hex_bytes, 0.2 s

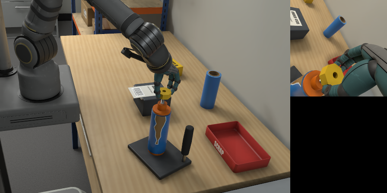R 94 471 768, 0 100 -1, 72 0 70, 34, tips 15 16 104, 20 63 105, 5 62 105. Base. Camera 707, 4 54 84, 100 -8 0

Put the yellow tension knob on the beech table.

800800800800800800C4C800800800800800800800800800800800800
